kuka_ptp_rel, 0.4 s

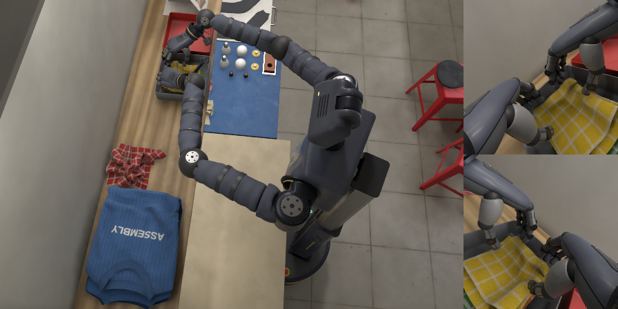R joints 67 31 -46 56 90 -65 -31, 712 -200 471, 2 30 -96, 73 65 22, 45, tips 15 17 124, 21 77 125, 4 77 125, -13 77 121, -27 78 109. L joints 87 1 -93 67 42 -58 82, 686 -124 470, 21 -22 -95, -97 3 -22, 44, tips 15 -17 124, 21 -77 125, 4 -76 125, -12 -77 122, -28 -79 109. Torso joints 933. Base. Camera 108 573 1784, 16 -36 -92, -90 -44 1

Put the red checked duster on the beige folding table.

R: PTP_REL {A1 -3.71, A2 1.55, A3 2.67, A4 2.42, A5 5.37, A6 6.36, A7 -5.66}
L: PTP_REL {A1 -0.27, A2 1.67, A3 -3.03, A4 4.61, A5 -11.51, A6 0.95, A7 8.49}
SET_torso({t1 -1.7})
